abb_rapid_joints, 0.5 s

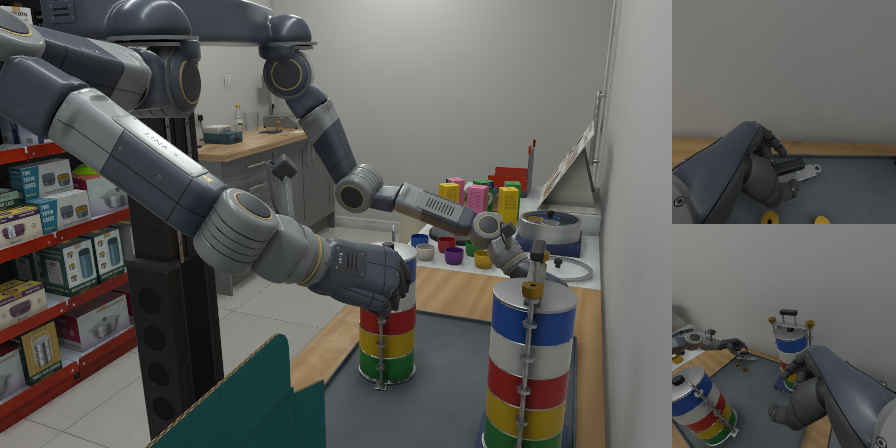R joints 79 95 -125 93 0 35 125, 447 -259 288, -8 71 -70, 98 20 9, 24, tips 15 19 125, 15 74 125, 6 43 74, -10 40 66, -21 39 59. L joints 21 33 -29 42 59 -30 -1, 659 161 69, 17 -62 -77, -96 -27 0, 23, tips 15 -20 124, 15 -73 125, 6 -43 74, -10 -40 66, -22 -39 59. Torso joints 782. Base. Camera 660 -882 575, -38 88 -29, 92 39 -2
T_ROB_R: MoveAbsJ [79.4,94.8,-125.4,93.4,0.0,35.0,125.4], vmax, fine, tool0;
T_ROB_R: g_MoveTo 24.2;
T_ROB_R: Set_thumb [15.1,19.4,124.8];
T_ROB_R: Set_index [15.1,74.2,125.5];
T_ROB_R: Set_middle [6.5,43.1,74.1];
T_ROB_R: Set_ring [-9.8,40.2,65.8];
T_ROB_R: Set_little [-21.0,39.0,59.3];
T_ROB_L: MoveAbsJ [20.7,33.4,-29.1,41.8,59.4,-30.3,-1.1], vmax, fine, tool0;
T_ROB_L: g_MoveTo 23.2;
T_ROB_L: Set_thumb [14.7,-20.0,124.0];
T_ROB_L: Set_index [15.0,-73.1,125.1];
T_ROB_L: Set_middle [6.0,-43.4,74.2];
T_ROB_L: Set_ring [-10.0,-39.8,65.8];
T_ROB_L: Set_little [-21.5,-39.0,59.1];
Set_torso [781.5];
Set_base [0.0,0.0,0.0];

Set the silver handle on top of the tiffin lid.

T_ROB_R: g_MoveTo 24.1;
T_ROB_R: Set_thumb [15.0,19.8,124.4];
T_ROB_R: Set_index [15.3,73.6,125.5];
T_ROB_R: Set_middle [6.5,43.4,73.9];
T_ROB_R: Set_ring [-9.9,40.2,65.7];
T_ROB_R: Set_little [-20.9,39.0,58.7];
T_ROB_L: g_MoveTo 6.3;
T_ROB_L: Set_thumb [15.7,-28.8,124.1];
T_ROB_L: Set_index [15.0,-63.2,125.4];
T_ROB_L: Set_middle [6.0,-43.8,74.6];
T_ROB_L: Set_ring [-10.0,-39.6,65.5];
T_ROB_L: Set_little [-21.2,-38.9,59.0];
Set_base [0.1,0.0,0.0];
